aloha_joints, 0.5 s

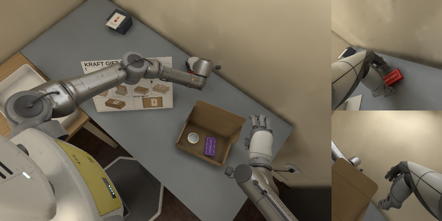R joints 112 71 -132 129 151 37 -42, 631 -192 322, 47 33 -82, 67 47 58, 69, tips 12 8 134, 25 93 136, 6 94 135, -11 94 131. L joints 64 21 -84 47 45 -79 120, 788 236 28, 0 0 -100, -38 -92 0, 58, tips 13 -14 134, 25 -87 136, 6 -88 135, -11 -89 131. Torso joints 837. Base. Camera 279 -153 1026, 21 28 -93, 78 -63 -2
[1.110, 0.361, -1.468, 0.816, 0.791, -1.374, 2.091, 0.55, 0.013, -0.014, 0.134, 0.025, -0.087, 0.136, 0.006, -0.088, 0.135, -0.011, -0.089, 0.131, 1.961, 1.238, -2.296, 2.255, 2.641, 0.647, -0.730, 0.67, 0.012, 0.008, 0.134, 0.025, 0.093, 0.136, 0.006, 0.094, 0.135, -0.011, 0.094, 0.131, 0.837, 0.000, 0.000, 0.000]

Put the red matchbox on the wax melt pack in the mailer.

[1.098, 0.332, -1.476, 0.760, 0.785, -1.341, 2.085, 0.53, 0.013, -0.016, 0.134, 0.025, -0.085, 0.135, 0.006, -0.086, 0.135, -0.011, -0.087, 0.131, 1.960, 1.238, -2.296, 2.255, 2.640, 0.648, -0.731, 0.66, 0.011, 0.008, 0.134, 0.025, 0.094, 0.136, 0.006, 0.093, 0.135, -0.011, 0.094, 0.131, 0.837, 0.000, 0.000, 0.000]
